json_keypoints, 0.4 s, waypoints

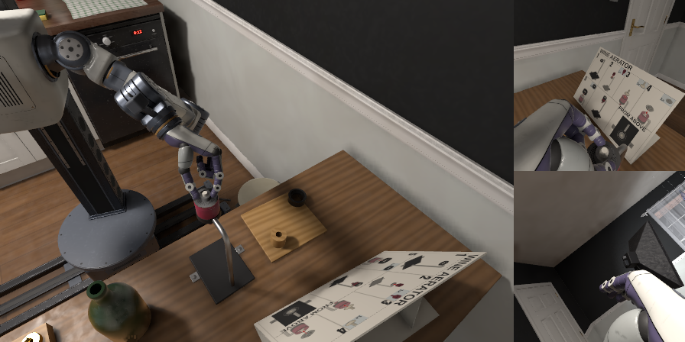R 469 90 611, 35 94 5, 84 -33 43, 96, tips 15 -12 123, 21 106 124, 4 106 125, -13 107 122, -28 104 102. L 588 476 316, 66 -10 -74, -16 -99 -1, 9, tips 16 -30 124, 15 -64 126, 7 -44 65, -10 -42 59, -21 -41 53. Camera 962 462 780, -64 21 -74, 29 96 2
{"right": {"points": [427.0, -22.3, 605.8, 420.1, 109.4, 586.4, 517.3, 70.7, 636.5], "thumb": [14.9, -12.0, 123.1], "index": [21.1, 105.6, 124.2], "middle": [3.9, 106.3, 125.3], "ring": [-12.6, 106.7, 121.6], "little": [-28.1, 104.4, 102.2]}, "left": {"points": [508.5, 488.4, 404.6, 585.7, 461.8, 315.5, 590.4, 490.7, 315.7], "thumb": [16.4, -29.7, 124.5], "index": [15.4, -63.8, 125.5], "middle": [6.6, -44.2, 65.4], "ring": [-9.8, -41.5, 58.7], "little": [-21.2, -41.2, 52.6]}}

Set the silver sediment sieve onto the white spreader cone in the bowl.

{"right": {"points": [427.3, -22.0, 605.7, 420.7, 109.7, 586.3, 517.9, 70.8, 636.4]}, "left": {"points": [507.0, 489.6, 408.1, 583.7, 460.5, 318.9, 589.1, 494.2, 319.1], "thumb": [16.4, -26.8, 124.5], "index": [15.4, -66.3, 125.6], "middle": [6.6, -44.3, 65.7], "ring": [-10.0, -41.7, 58.7], "little": [-20.8, -41.3, 52.6]}}
